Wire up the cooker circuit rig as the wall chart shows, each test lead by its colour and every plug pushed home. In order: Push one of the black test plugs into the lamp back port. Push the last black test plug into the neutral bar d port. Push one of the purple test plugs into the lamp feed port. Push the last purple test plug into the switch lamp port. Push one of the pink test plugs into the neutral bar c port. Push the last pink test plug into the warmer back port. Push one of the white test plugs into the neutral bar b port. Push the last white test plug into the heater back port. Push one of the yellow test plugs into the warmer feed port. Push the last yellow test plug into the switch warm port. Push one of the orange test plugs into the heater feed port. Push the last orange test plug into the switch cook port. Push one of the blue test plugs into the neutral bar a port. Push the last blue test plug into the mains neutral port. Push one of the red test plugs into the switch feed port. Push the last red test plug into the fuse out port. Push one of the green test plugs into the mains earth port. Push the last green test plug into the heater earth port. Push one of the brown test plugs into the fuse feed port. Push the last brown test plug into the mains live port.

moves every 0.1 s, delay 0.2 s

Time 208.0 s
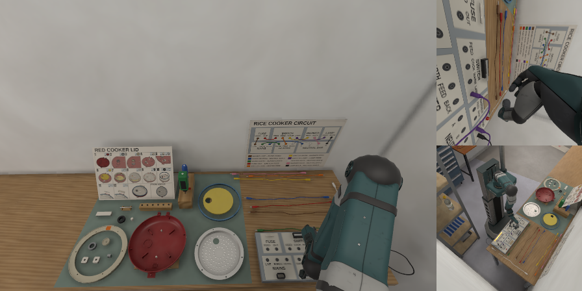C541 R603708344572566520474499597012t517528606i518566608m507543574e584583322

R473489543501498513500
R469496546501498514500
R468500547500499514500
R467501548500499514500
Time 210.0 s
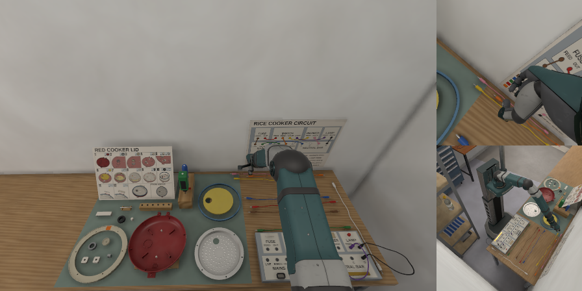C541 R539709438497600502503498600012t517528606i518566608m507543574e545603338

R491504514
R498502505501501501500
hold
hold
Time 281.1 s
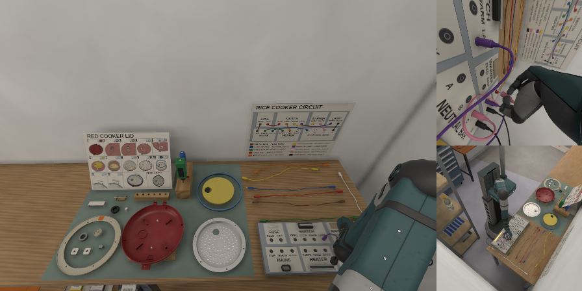C541 R638697344581558506493500600001t519534607i519555609m506545563e594574307

R501474509505506511500
R501489511507507513500
R502499512508509514500
R501502513508509515500
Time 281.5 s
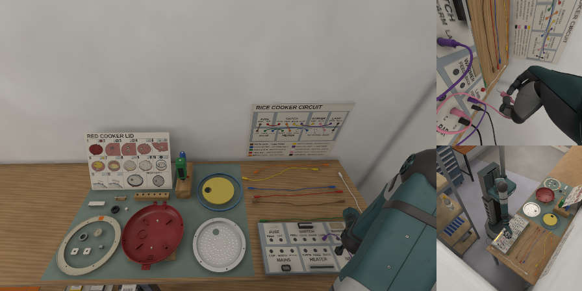C541 R638686347574567505500494600001t519534607i519555609m506545563e589563302

R501502513507509515500
R500502513507509515500
R500502512507510515500
R501502512508510515500
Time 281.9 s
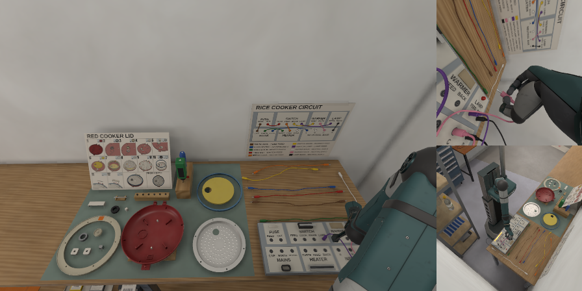C541 R638687352559581504515484598001t519534607i519555609m506545563e588563302

R501502512507510514500
R501503512507510514500
R501503513507511514500
R501504512507511514500
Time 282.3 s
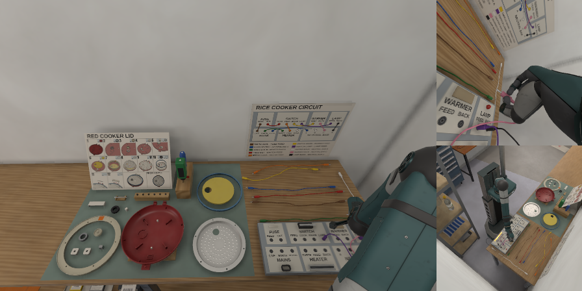C541 R638688357542591505533479592001t519534607i519555609m506545563e588563302

R501504512507511514500
R501503512506512514500
R501503512506512514500
R501503511506512513500
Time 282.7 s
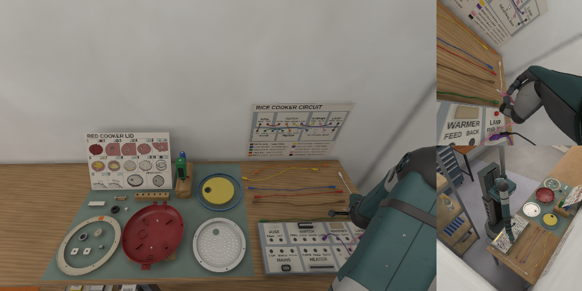C541 R638690362524597509552479583001t519534607i519555609m506545563e589565304

R501504511506512513500
R501504511506512513500
R501504512506513513500
R501504512506513513500
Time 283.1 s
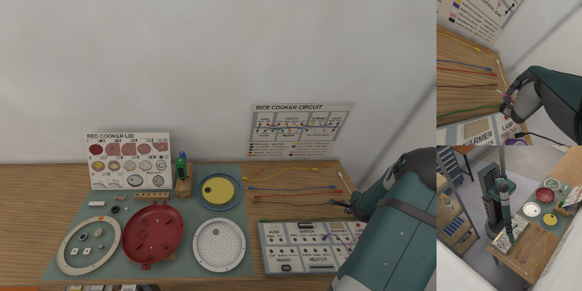C541 R637692367506599515570485570001t519534607i519555609m506545563e589567306

R500507512505513512500t499513493
R499512512505512512500
R498523512504510510500
R498533511503506507500
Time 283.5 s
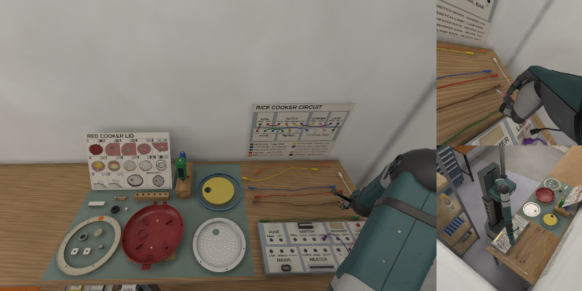C541 R637694373492597523583494555001t519534607i519556609m506545563e591571308

R497536509t501513492i502488493
R497534507t502515491i503486491
R496533506500499500500t502517490i502484490
R495532506500499500500t502518489i500482487
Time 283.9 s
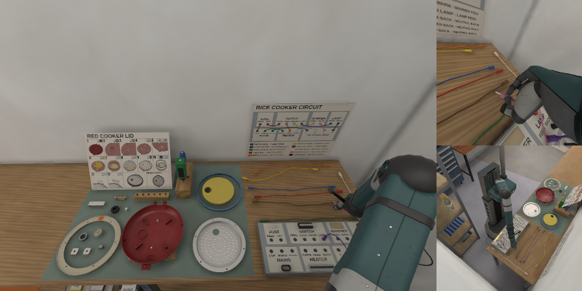C541 R636708377485595527588500548000t518535607i522556610m506545563e594583314

R493525510500498500500t504517490i503482487
R492518514500497500500t504513493i503485489m500500499
R492510513t504510495i502487491
R493506510500498500500
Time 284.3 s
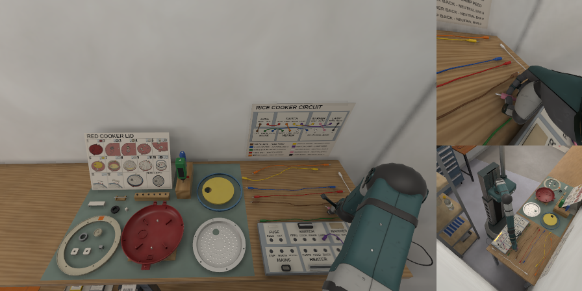C541 R633719381484595526586500550000t515536606i518557611m506545563e594592319

hold
R499502502i500487490m500500501
Rt502512494i500485488
Rt503514493i501483487
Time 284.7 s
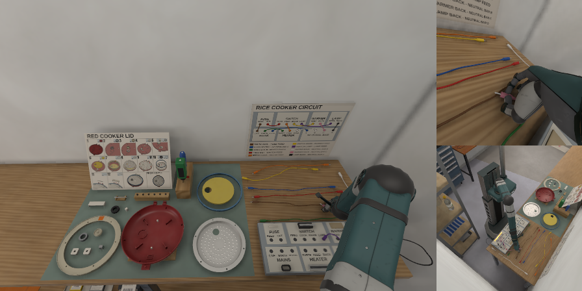C541 R631721385484595526585500553000t518536605i522556611m506545562e593594321

R500502499t504517491i504481485
Rt504514494i504484489
Rt501505498i501494497
R500502499500500500500t500499500i500501500
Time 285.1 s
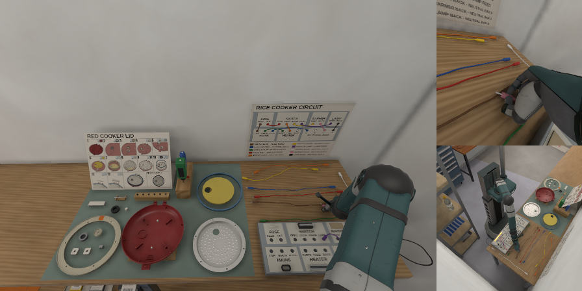C541 R631721385484595526585500553000t516536605i518557611m506545563e593594321

Rt500496502i500503500
Rt500494502i499506500
Rt500489501i498512498m500499505
Rt501493502i499508498m500499506
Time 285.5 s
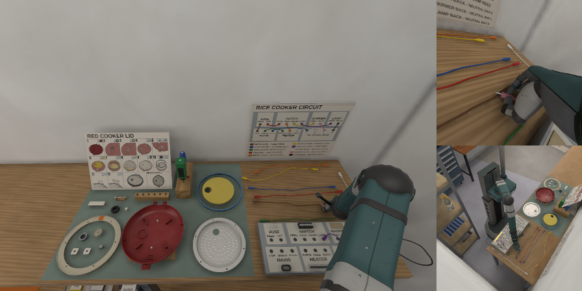C541 R631722385484595526585500553003t516534606i518559610m506545563e593594321

R500499500t501498500i500504498m500500506
Ri500499499m500500506
Rm500500505
R500498500m500499504
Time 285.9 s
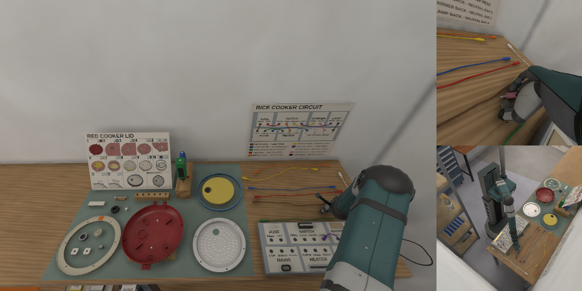C541 R631722385484595526585500553014t517527607i517567608m506544569e593594321

R500489499m500500502
R501480496501501500500m500500501
R503475486502504501500
R505477477502506501500
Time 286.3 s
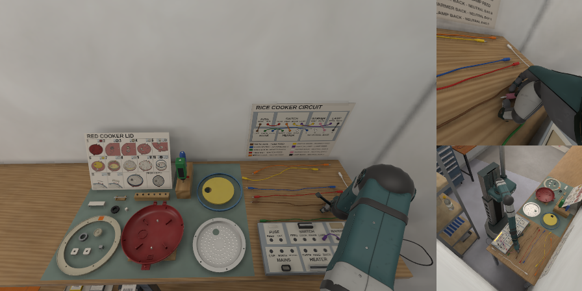C541 R631719384484595526585500552012t517528607i517567608m506544574e593590319

R504483478502506501500
R503489484501504501500
R502495492500502501500
hold
